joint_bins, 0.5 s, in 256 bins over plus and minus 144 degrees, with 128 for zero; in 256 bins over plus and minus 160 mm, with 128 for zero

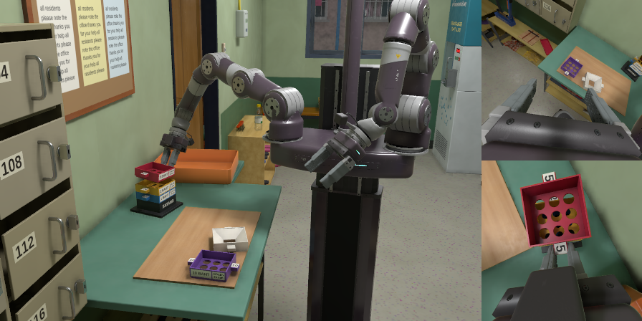R joints 113 70 -9 82 -139 -51 41, -18 -672 943, 51 -11 -85, -10 -99 7, 24. L joints -17 -11 42 131 -57 -36 -153, 335 -14 1110, 39 -64 -66, -82 -57 8, 94. Torso joints 806. Base. Camera 1483 212 1515, -89 -34 -30, -36 93 0

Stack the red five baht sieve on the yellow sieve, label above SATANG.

128 130 128 126 128 127 128 0 128 128 128 128 128 128 128 255 128 128 128 128
